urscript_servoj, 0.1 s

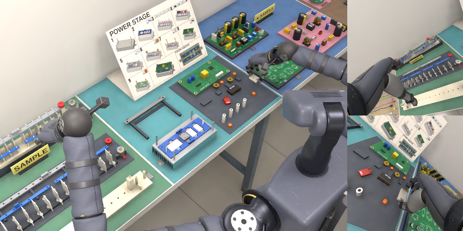R joints 50 73 -52 95 68 -54 18, 570 -438 63, 0 0 -100, 100 6 0, 20, tips 15 23 124, 15 71 125, 6 45 63, -10 42 56, -22 42 51. L joints 98 67 -59 93 74 -97 30, 540 420 353, 0 0 -100, -99 -17 0, 96, tips 15 12 123, 21 -106 124, 4 -106 125, -13 -107 122, -28 -104 102. Torso joints 628. Base. Camera -208 688 1333, 49 -44 -75, -65 -76 1
servoj([0.8750, 1.2669, -0.9110, 1.6495, 1.1809, -0.9499, 0.3209]) # right
rq_move(201) # right
set_thumb([0.015, 0.023, 0.124]) # right
set_index([0.015, 0.071, 0.125]) # right
set_middle([0.006, 0.045, 0.063]) # right
set_ring([-0.010, 0.042, 0.056]) # right
set_little([-0.022, 0.042, 0.051]) # right
servoj([1.7139, 1.1651, -1.0347, 1.6304, 1.2917, -1.6950, 0.5300]) # left
rq_move(0) # left
set_thumb([0.015, 0.012, 0.123]) # left
set_index([0.021, -0.106, 0.124]) # left
set_middle([0.004, -0.106, 0.125]) # left
set_ring([-0.013, -0.107, 0.122]) # left
set_little([-0.028, -0.104, 0.102]) # left
set_torso([0.628])
set_base([0.000, 0.000, 0.0000])

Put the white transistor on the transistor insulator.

servoj([0.9249, 1.2504, -0.8923, 1.7508, 1.1282, -1.0582, 0.4228]) # right
rq_move(241) # right
set_thumb([0.016, 0.032, 0.122]) # right
set_index([0.016, 0.061, 0.123]) # right
set_middle([0.006, 0.045, 0.062]) # right
set_ring([-0.010, 0.041, 0.057]) # right
set_little([-0.021, 0.041, 0.051]) # right
servoj([1.7134, 1.1652, -1.0348, 1.6291, 1.2918, -1.6940, 0.5290]) # left
set_base([0.000, 0.000, -0.0003])
